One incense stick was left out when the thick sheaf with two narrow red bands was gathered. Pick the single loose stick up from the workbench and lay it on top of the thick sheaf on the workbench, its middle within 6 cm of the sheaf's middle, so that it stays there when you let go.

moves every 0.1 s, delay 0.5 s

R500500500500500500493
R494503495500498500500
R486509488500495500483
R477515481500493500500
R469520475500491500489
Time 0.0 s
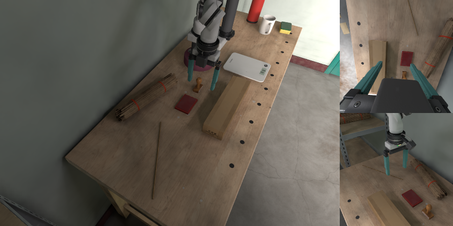C552 R530637392500600500414500550080

R466522471500489500500
R465523470499488501489
R464523470499488501500
R463523470499489501494
R464525470499489501500
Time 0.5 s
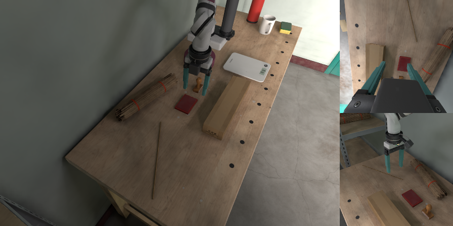C552 R521643385501600501409500541051

R466528471499488501500
R471532474498489500500
R475537479498490501500
R483534486499492501500
R491527492
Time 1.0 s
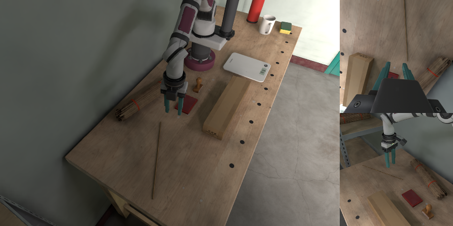C552 R500657367501600502402500518035

R497518496499498501500
hold
R500501499499500500500
hold
hold
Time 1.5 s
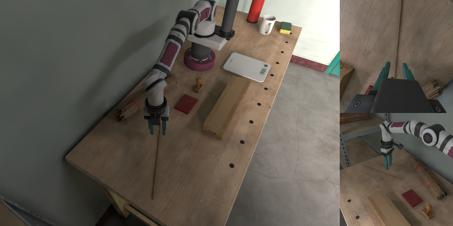C552 R491673360501600501400501505035

hold
hold
R501513501
R502526502
R502527502
R501522501
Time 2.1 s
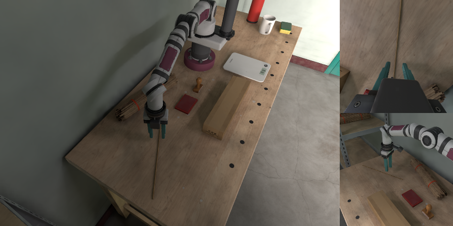C552 R490675359500600500400500504035

R500513500
hold
R500501500
R500500500500500500472
hold
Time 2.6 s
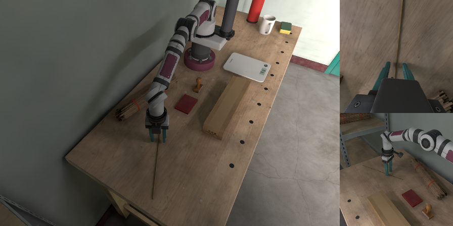C552 R491686360500600500400500504035

hold
hold
hold
R500500500500500500497
hold
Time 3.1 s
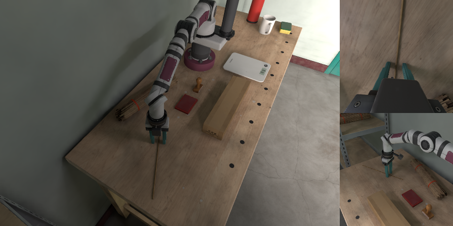C552 R491687360500600500400500504012

hold
R500500500500500500507
hold
hold
hold
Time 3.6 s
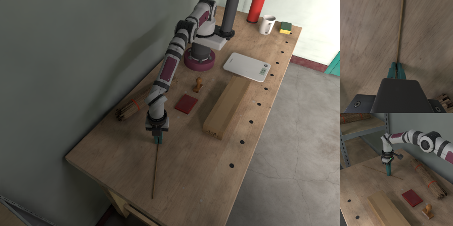C552 R491687360500600500400500504004

hold
R500486500
R500471502500501500500
R499460510500507500500
R499456519500512500500
R499462533501514500500
R498472545501514500500
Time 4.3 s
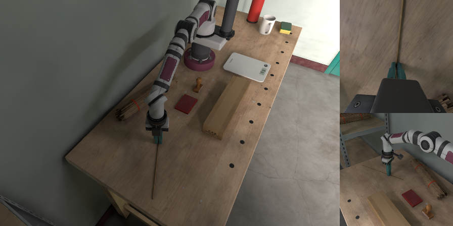C552 R491684360500600500400500504005

R497484552502515499500
R498494555502515499500
R497499555502515500500
R497500556502515500500
R498500556502515500500
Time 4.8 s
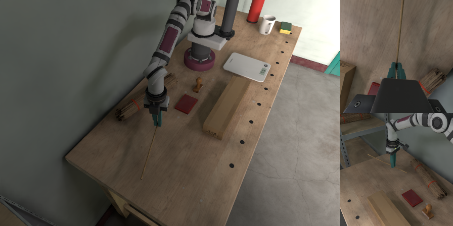C552 R490664373499600498403500524005

R497501556501515500500
R497503555501515499500
R498506552502514499500
R498514541502511500500
R498520528502508500500
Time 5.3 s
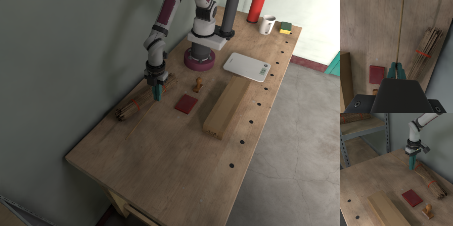C552 R489663403500600499414500550005

R499518515501505500500
R500512505
hold
hold
R500500500
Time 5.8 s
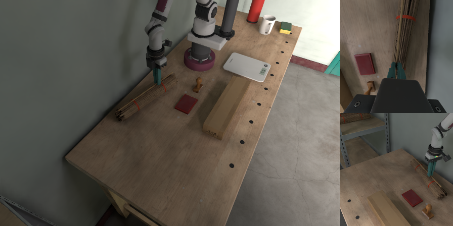C552 R487669428500600500428500569005

hold
R500500500500500500510
hold
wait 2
R500498500500500500513
R500486500
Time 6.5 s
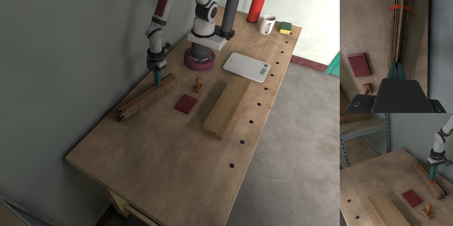C552 R487672428500600500428500570005

R500471500500500500522
R500458500
R500453500500500500519
R500460500
R500471500
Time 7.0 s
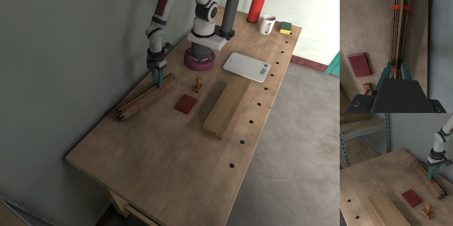C552 R487667428500600500428500570034

R500484500
hold
hold
hold
hold
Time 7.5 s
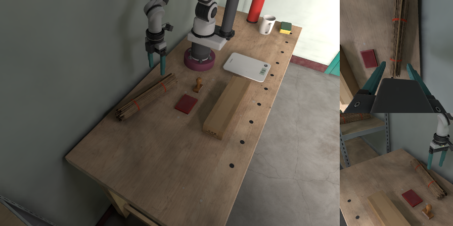C552 R487647428500600499428500570061

hold
hold
hold
hold
hold
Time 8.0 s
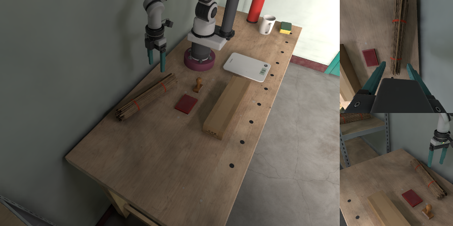C552 R487647428500600500428500570061

hold
hold
hold
hold
hold
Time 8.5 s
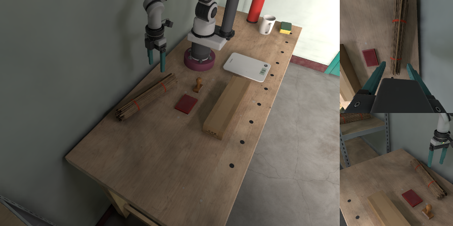C552 R487647428500600500428500570061

done
